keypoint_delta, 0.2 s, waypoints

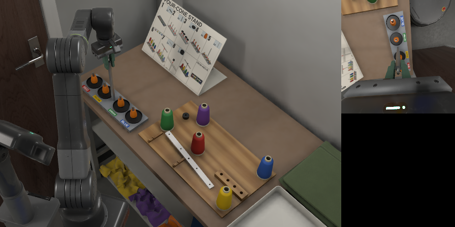R -225 1248 1315, 0 100 0, -80 0 -60, 15. Base. Camera 1469, 1 76 65, 100 -1 0

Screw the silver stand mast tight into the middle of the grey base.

R500499500500500489500500511 B500500500
